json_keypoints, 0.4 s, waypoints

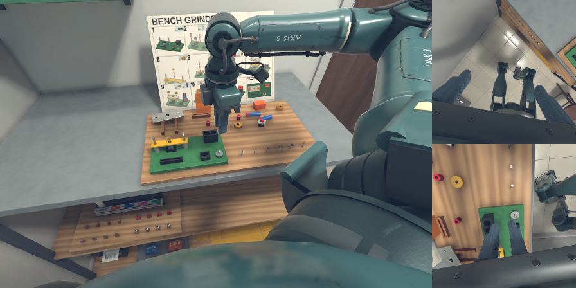R 376 -309 115, 0 0 -100, -93 38 0, 18. L 376 179 340, 0 0 -100, 0 -100 0, 110. Base. Head -40 46. Camera 91 -52 441, 53 -45 -72, -65 -76 0
{"right": {"points": [375.1, -308.9, 235.1, 393.2, -316.0, 115.2, 358.0, -301.6, 115.1]}, "left": {"points": [375.7, 179.4, 459.7, 375.7, 114.1, 339.9, 375.8, 244.1, 339.6]}, "base": [0.0, 0.0, 0.000], "head": [-0.702, 0.800]}

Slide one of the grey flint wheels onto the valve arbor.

{"right": {"points": [296.3, -405.4, 195.1, 314.0, -412.9, 75.2, 278.8, -398.5, 75.1]}, "left": {"points": [375.7, 179.2, 459.7, 375.7, 114.0, 339.8, 375.8, 244.0, 339.6]}}
